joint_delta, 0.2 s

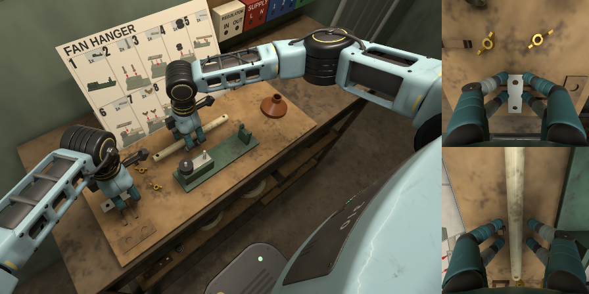R joints 74 13 -93 70 77 -79 -119, 516 -31 33, 1 0 -100, -100 4 -1, 37, tips 19 -27 131, 19 26 131, -19 26 131, -19 -26 131. L joints 74 45 -94 96 -103 77 -128, 477 190 33, 0 0 -100, -100 3 0, 20, tips 19 18 130, 19 -18 131, -19 -18 130, -19 18 131. Torso joints 756. Base. Camera 161 178 625, 39 -38 -84, -64 -76 5

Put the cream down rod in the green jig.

R499502500502499501501491t500505500i500495500m500495500r500505500 L500500500500500500500485t500484493i500526488m500524489r500475489 B500500500
